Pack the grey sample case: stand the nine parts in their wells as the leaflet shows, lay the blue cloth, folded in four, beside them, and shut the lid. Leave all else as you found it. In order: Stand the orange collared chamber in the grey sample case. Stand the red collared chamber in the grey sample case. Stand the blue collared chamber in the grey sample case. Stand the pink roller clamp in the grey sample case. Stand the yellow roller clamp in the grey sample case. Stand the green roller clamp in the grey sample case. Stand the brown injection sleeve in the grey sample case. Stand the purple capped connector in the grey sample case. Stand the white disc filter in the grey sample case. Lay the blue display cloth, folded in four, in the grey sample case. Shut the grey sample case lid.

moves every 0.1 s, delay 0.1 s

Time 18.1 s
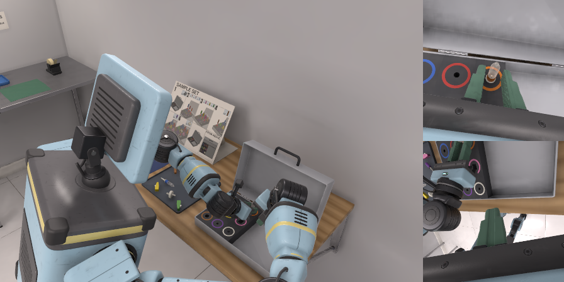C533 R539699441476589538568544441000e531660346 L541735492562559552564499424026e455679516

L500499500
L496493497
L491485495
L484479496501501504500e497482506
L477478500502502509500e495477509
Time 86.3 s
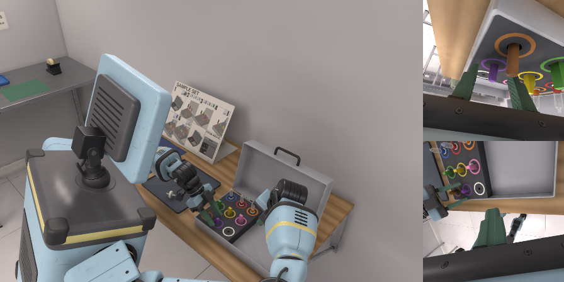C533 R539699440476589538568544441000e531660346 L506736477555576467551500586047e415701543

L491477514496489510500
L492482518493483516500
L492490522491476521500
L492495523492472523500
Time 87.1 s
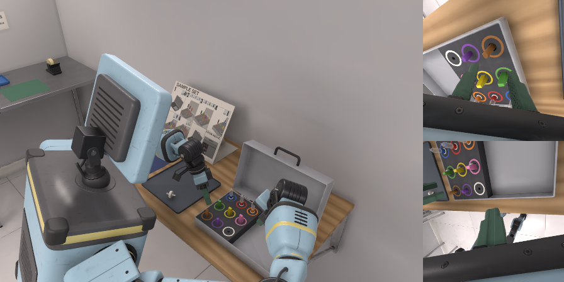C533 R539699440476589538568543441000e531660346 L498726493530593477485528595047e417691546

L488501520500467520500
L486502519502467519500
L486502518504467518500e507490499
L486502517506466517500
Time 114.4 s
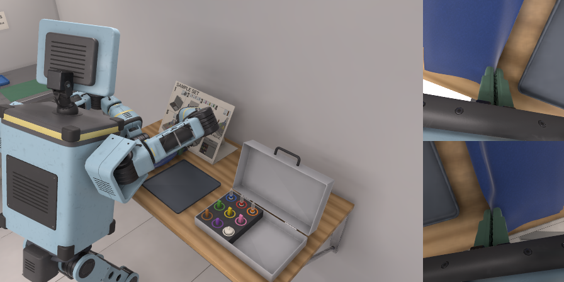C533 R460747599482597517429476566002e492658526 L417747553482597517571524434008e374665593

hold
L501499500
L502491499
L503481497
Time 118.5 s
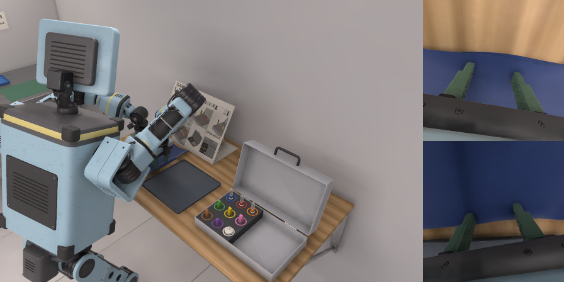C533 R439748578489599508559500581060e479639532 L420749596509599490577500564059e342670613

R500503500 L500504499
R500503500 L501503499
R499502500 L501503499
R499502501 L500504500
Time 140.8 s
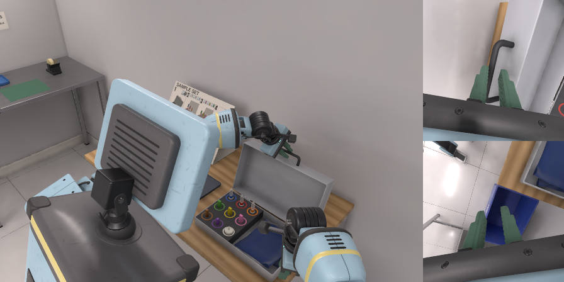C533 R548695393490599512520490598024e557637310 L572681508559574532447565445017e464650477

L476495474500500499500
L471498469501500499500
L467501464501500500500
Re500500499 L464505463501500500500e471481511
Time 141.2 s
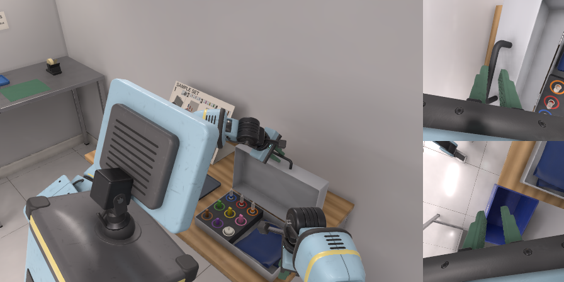C533 R548695393490599512520490598024e557637310 L560677496561571534450569447018e452642485

L464508463501500499500e473483509
L465512463501500499500e479487506
L466515465501500499500
L468518466501500499500
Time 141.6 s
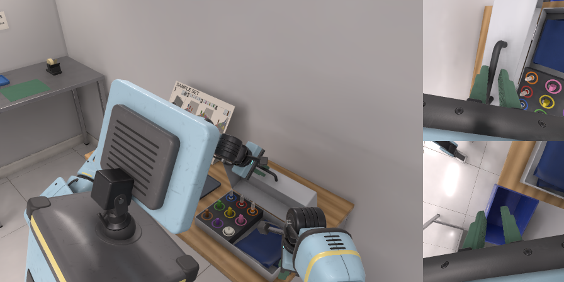C533 R548695393490599512520490598024e557637310 L545681479563569536451571449017e440635489

L469522467501500499500
L470526469502500498500
L472529471502500498500
L474533472501500498500e508507500
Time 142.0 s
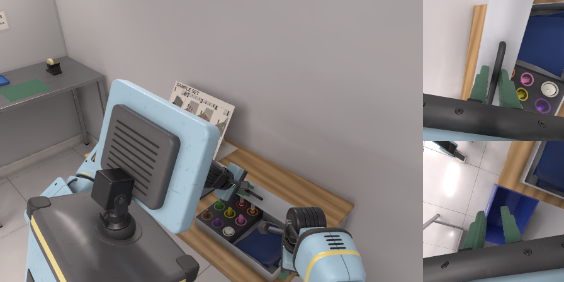C533 R548695393490599512520490598024e557637310 L533690467564567537453573451017e437634491

L476535474501500499500e514508496
L480535479502500499500
L484535482502500499500
L487532486501500498500
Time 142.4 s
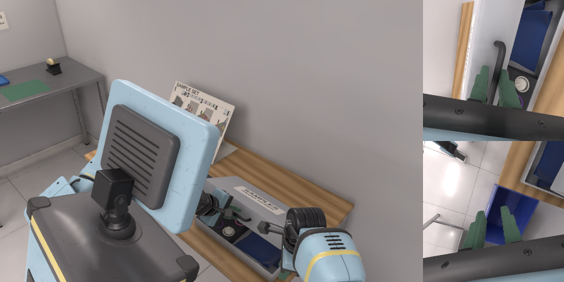C533 R548695393490599512520490598024e557637310 L521707455566564539455576453017e443639490

L489532488501500499500
L491528491501500499500
L494522494e512514495
L496518495501500500500
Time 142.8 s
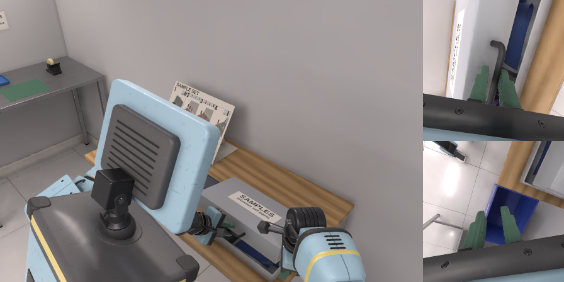C533 R548695393490599512520490598024e557637310 L517720450567562540457577454017e450649489

L496517496501500500500
L497515497
L498512498501500499500
L499509499
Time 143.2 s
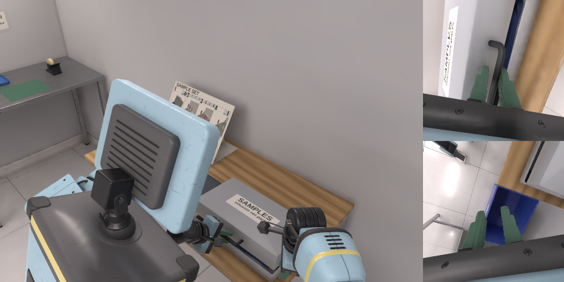C533 R548695393490599512520490598024e557637310 L515727448568561541457578455017e454654488

L499508499
L499506499
L499505499
L500504499
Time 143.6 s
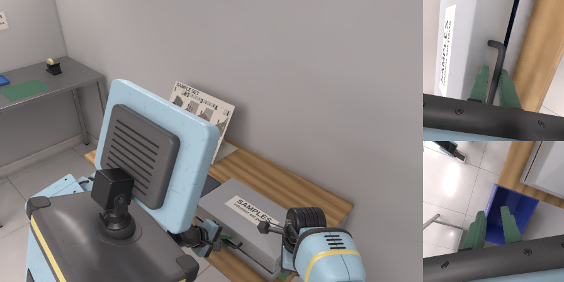C533 R548695393490599512520490598024e557637310 L515730448568561541457579455017e456657487

L500504500
L500503500
L500503500
L500503500
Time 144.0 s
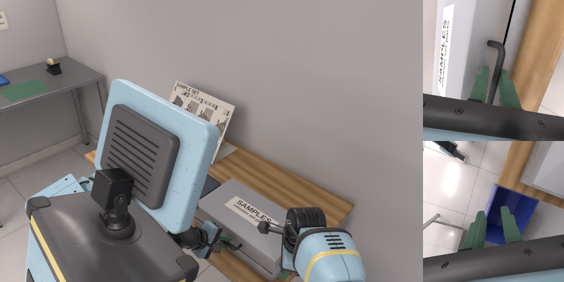C533 R548695393490599512520490598024e557637310 L515732448568561541457579455017e456658487

L500504500
L500504500
L500503500501500499500
hold
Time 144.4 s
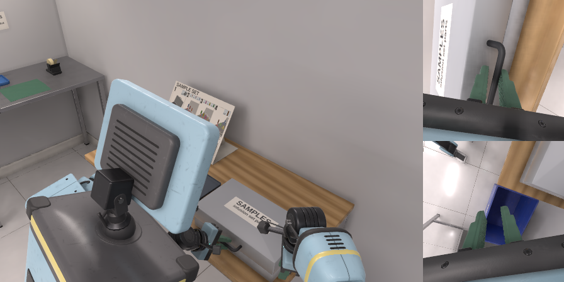C533 R548695393490599512520490598024e557637310 L515734448568560541458579455017e457660487

L500501500500500500500
hold
hold
L494494497500500500513e500493499
L488489493e500490498
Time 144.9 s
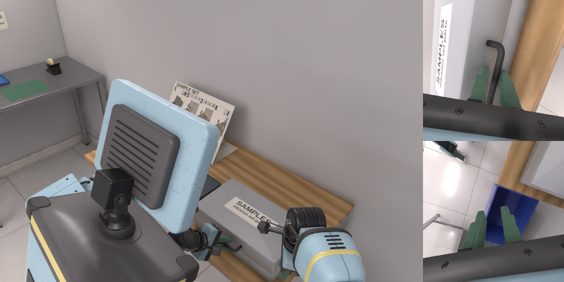C533 R548695393490599512520490598024e557637310 L514734448568560542458579455017e457660487

L484485490
L483482490499500501500
L488475493497500503500
L494467496495500504500
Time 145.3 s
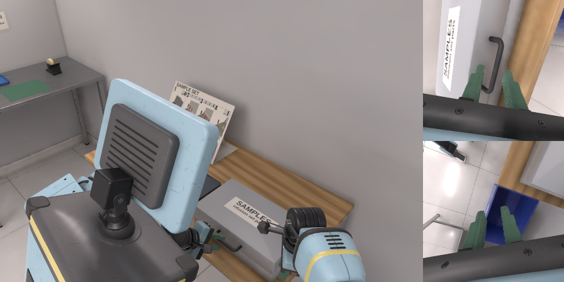C533 R548695393490599512520490598024e557637310 L508726443568561541457578455030e456656486

L497462498494500506500e477467507
L499462499494500507500
L500468499495500505500
L500478500496500504500
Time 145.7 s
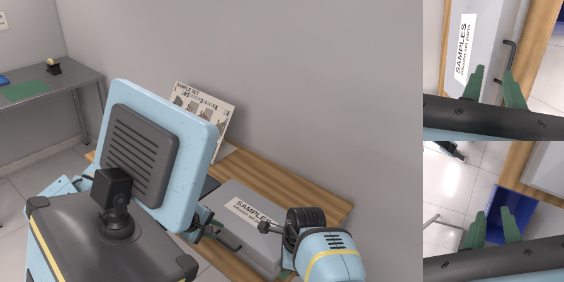C533 R548695393490599512520490598024e557637310 L506710442562570535451570448030e447643489

L500489500
hold
hold
hold
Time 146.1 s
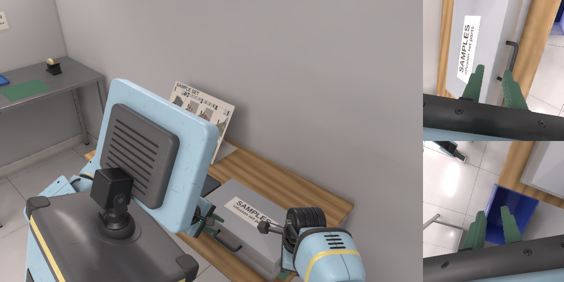C533 R548695393490599512520490598024e557637310 L506706442560573533449567446030e443639490

L500500500
hold
hold
hold
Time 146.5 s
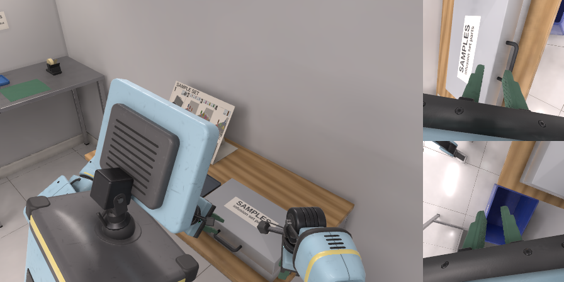C533 R548695393490599512520490598024e557637310 L506706442560573533449567446030e443639490

hold
hold
hold
hold
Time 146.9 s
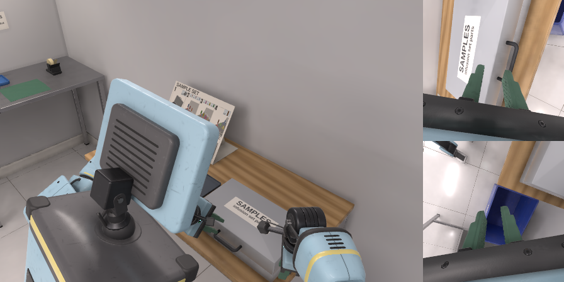C533 R548695393490599512520490598024e557637310 L506706442560573533449567446030e443639490

done
